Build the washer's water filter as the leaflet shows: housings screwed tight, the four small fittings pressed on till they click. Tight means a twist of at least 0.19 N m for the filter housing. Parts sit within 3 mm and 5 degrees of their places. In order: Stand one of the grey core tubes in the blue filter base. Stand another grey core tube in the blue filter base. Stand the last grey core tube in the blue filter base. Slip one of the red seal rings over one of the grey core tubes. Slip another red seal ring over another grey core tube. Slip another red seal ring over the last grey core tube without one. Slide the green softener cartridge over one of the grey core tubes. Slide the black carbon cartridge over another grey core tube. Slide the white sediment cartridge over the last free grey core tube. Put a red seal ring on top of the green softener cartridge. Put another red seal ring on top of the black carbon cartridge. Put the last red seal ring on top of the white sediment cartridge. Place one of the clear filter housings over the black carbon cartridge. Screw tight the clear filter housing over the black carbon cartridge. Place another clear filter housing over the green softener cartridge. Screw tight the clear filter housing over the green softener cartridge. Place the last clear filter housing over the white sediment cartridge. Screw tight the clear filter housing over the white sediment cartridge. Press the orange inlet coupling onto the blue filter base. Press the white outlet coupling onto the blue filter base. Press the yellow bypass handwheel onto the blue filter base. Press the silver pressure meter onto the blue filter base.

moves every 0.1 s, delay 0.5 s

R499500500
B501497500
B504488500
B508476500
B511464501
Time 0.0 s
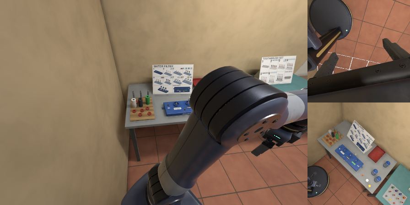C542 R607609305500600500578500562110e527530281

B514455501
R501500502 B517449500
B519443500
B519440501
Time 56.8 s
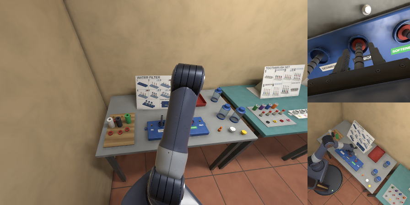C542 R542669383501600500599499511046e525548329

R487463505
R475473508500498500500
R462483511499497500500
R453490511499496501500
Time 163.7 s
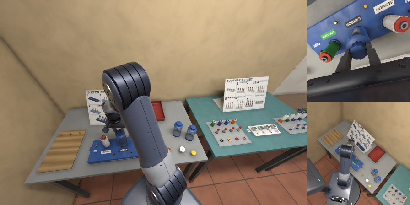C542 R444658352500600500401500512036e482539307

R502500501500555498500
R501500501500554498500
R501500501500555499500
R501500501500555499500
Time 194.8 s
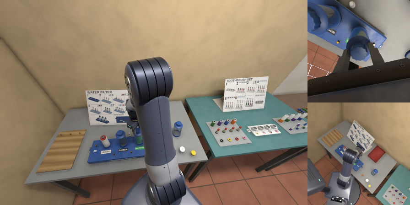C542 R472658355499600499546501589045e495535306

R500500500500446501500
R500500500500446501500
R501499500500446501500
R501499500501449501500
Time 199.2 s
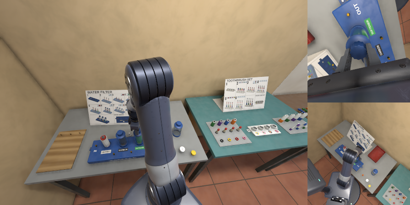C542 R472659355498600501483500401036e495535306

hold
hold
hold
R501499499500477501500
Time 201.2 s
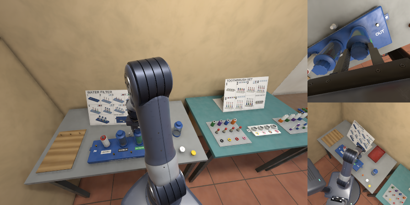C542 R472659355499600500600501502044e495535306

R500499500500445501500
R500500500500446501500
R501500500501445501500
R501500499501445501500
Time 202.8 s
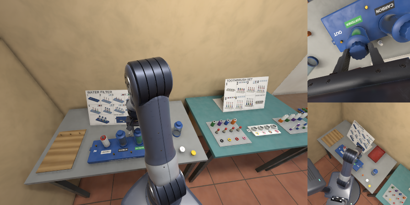C542 R472659355499600499400499492044e495535306

hold
hold
R500499500500504500500
R500499500500523500500
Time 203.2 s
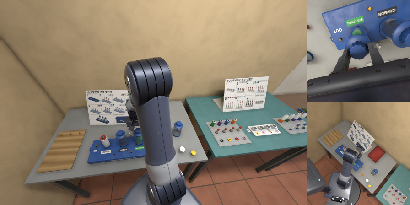C542 R472659355499600499401499484044e495535307

R500500499500544500500
R500500499500553499500
R500500500500556499500
R500500500499556499500
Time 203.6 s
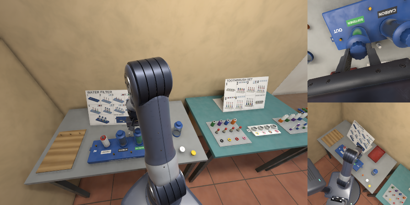C542 R472659355500600499401499485036e494535307

R499500500499555499500
R499500500499555499500
R499500500498555499500
R499500500498555499500
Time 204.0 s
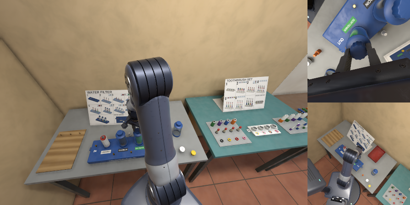C542 R472659355499600499412499547036e494535306

R499500500498555499500
R499500500498555499500
R499500501498556500500
R499500501498555500500
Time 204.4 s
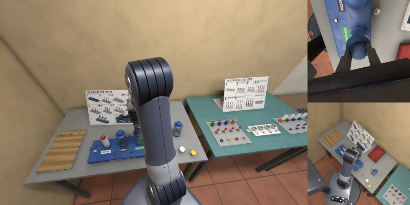C542 R472659355498600501476499597036e495535306

R499500501498555500500
R499500501499556501500
R499500501500556500500
R499500501500555500500
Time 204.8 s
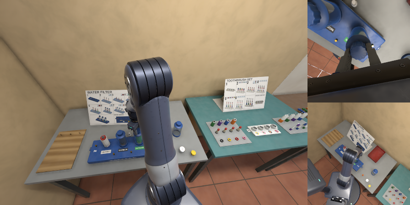C542 R472659355500600500556500583036e494535306

R500500501500555500500
R500500501499555500500
R500500501499556500500
R500500501499555499500
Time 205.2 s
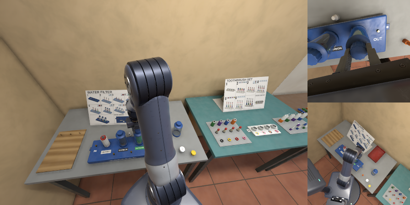C542 R472659355500600499599500514036e494535307

R501500501499555499500
R501500501499555499500
R501500501498555499500
R501500500498555499500
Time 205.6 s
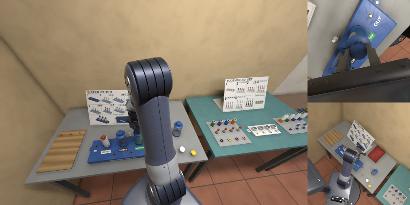C542 R472660355499600500577501436036e494535307

R501500500498553499500
R501500500498541499500
R501499500498527500514
R501499500498514500509
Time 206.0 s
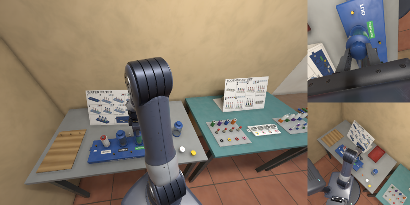C542 R472660355499600500504501400036e495535307

hold
hold
R500500499
hold
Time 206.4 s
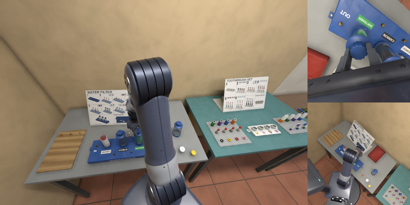C542 R472660355499600501439500421037e494535307

hold
hold
R501500500500478500500
R501500500501457501500
R500500500501450501500
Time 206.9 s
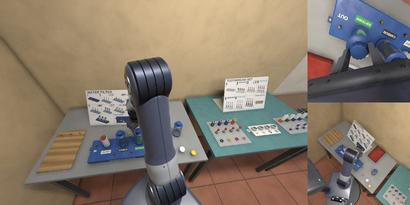C542 R472660355499600499433499426045e494535307

R500499500500450501500
R500499500500450501500
R501500500500450501500
R501500500501449500500
R500500500501449501500
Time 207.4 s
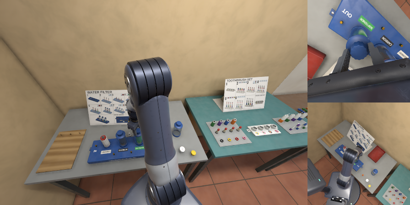C542 R472660355499600499460499408045e494535307

R500499499500449501500
R501499500500450500500
R501500500500450500500
R501500500500450501500
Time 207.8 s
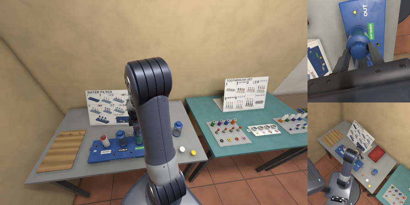C542 R472660355499600499535499406045e494535307

R500500500500449501500
R500500499501449501500
R500500499501449501500
R501499500500449501500
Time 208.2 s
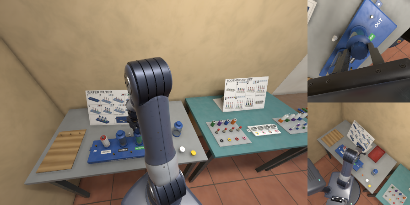C542 R472660355499600499590500457045e494535307

R501499500500449500500
R501500500501450500500
R500500500500450501500
R500499500500449501500
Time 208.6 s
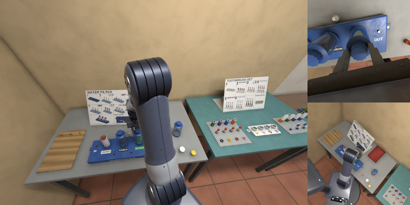C542 R472660355499600499595501532045e494535307

R501499500501450501500
R501500499501452501500
R500500500500461500500
R500500500500473500500
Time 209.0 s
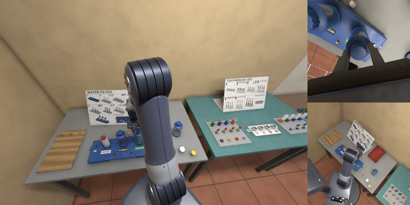C542 R472660355499600499546501589045e494535307

R501500500500486500500
hold
hold
R500499499500500500485
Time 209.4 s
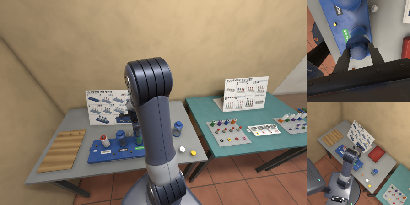C542 R472660355499600499472500596045e495535307

hold
hold
hold
R500500501500504500500
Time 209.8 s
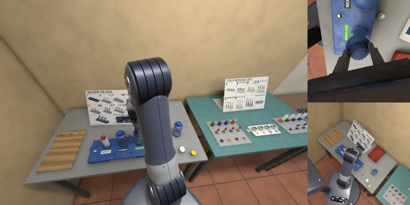C542 R472660355499600499448501586045e494535307

R500500501500523500500
R500500501500544500500
R500500501500553499500
R500500500500555499500
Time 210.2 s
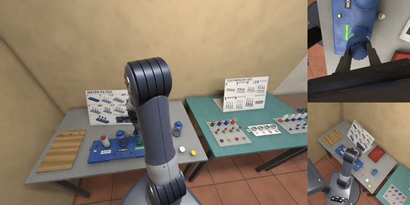C542 R472660355499600499448501586037e494535307

R500500500500555499500
R500500500499556499500
R500500500499555499500
R500500500499554499500
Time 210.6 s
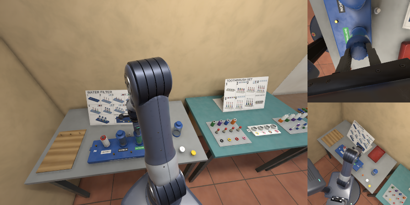C542 R472660355499600499480501598037e494535307

R500500500500554500500
R500500500500554500500
R500500500500555499500
R500500500499556499500
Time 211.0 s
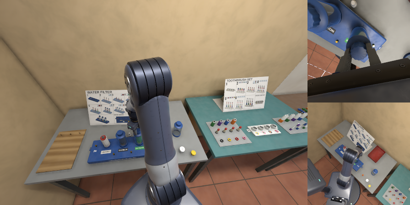C542 R472660355499600499559501581037e494535307

R500500500499554499500
R500500500499554499500
R500500500499554499500
R500500500499555499500
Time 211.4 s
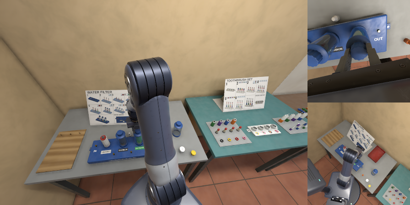C542 R472660355499600499599501512037e494535307

R500500500499555499500
R500500500499554499500
R499500500499547499500
R499500500498539499500
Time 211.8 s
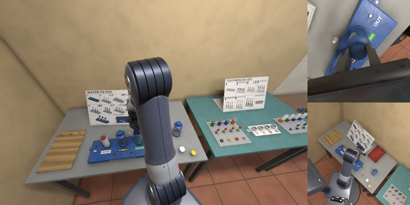C542 R472660355499600500575501434037e494535307

R499500500498530500500
R499500500499524500500
R500500500499518501500
R500500501499513501500
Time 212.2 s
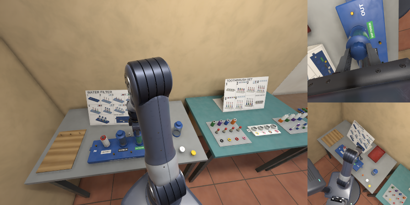C542 R472660355499600500502500400037e494535307

hold
R499500501499503501500
hold
hold
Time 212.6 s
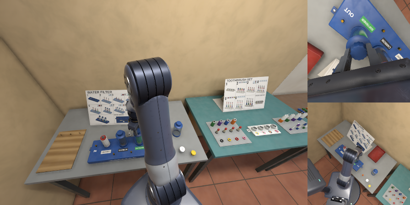C542 R472660355500600500456500410037e494535307

R500500500500500500500
hold
hold
hold
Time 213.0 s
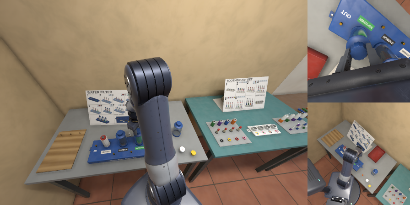C542 R472660355500600500446500416037e494535307

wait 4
R500500500500500500515
R500500500500500500512
hold
hold
R501497499
R500488500500501501500
R501477501500499501500
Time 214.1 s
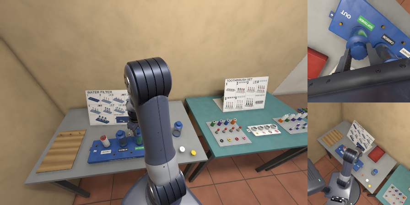C542 R472660355500600500446500416042e494535307

R505465501499493500500
R511458503499488500506
R523460506500484500500
R535468509500482500500
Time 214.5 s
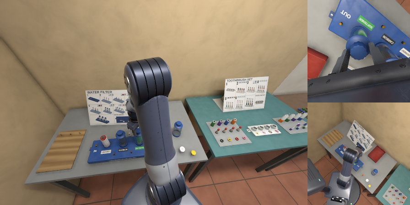C542 R472660355500600500446500416049e494535307

R543481513500482500500
R548491515500482499500
R550499515500482499500
R550505514500483500500
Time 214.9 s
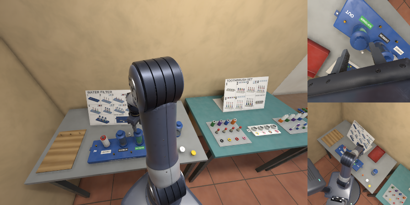C542 R474646356499600499454499411054e500531297

R550510515501483500500
R549514515501482499500
R549517514500482499500
R547519514500482499500
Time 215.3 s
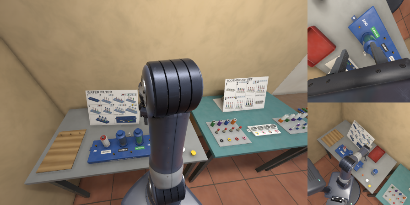C542 R492636361499600499480499402055e506530292

R546522514501482500500
R544524513501482500500
R541527512501483499500
R535528510500485499500
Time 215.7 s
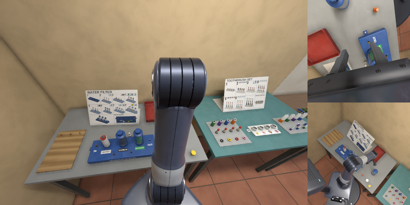C542 R514640367499600500506500400055e510531299

R523524507500488499500
R512519504501492499500
R504510501501496500500
R501503499500499500500
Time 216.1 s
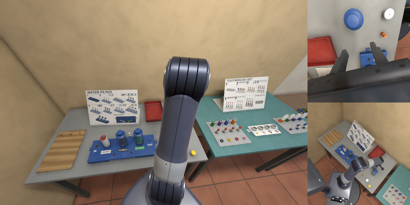C542 R534649373499600500533500406055e518536310

hold
hold
hold
hold
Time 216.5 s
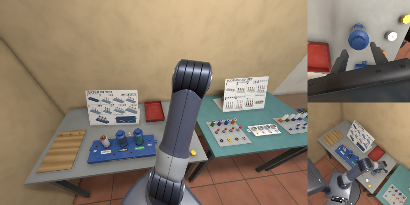C542 R545659376500600500550500413055e524541319

R499499500
hold
R499500499
R499500499
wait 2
R500505500
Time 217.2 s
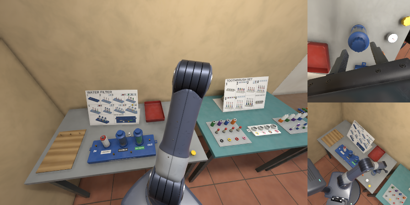C542 R545660376500600500551500414055e524541320

R500514500
R500519500
R500520500
R500514499
hold
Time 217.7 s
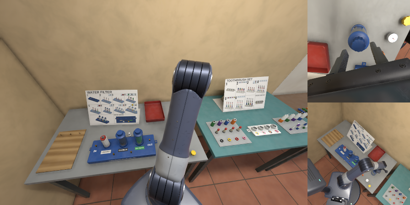C542 R545660376500600500551500414055e524541320

hold
R500499500501500500460
R500500500501500500460
R499500499500500500460
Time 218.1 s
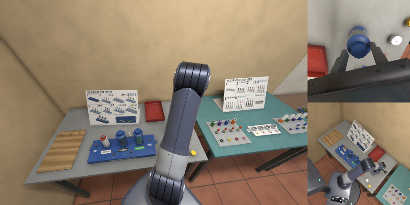C542 R545668376500600500551500414055e526544324

R499499499500500500460
R500499500500500499463
hold
R500500499500500500500
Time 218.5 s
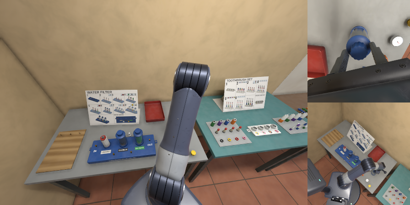C542 R545669376500600501551501414049e526545325

hold
R499499499
hold
hold
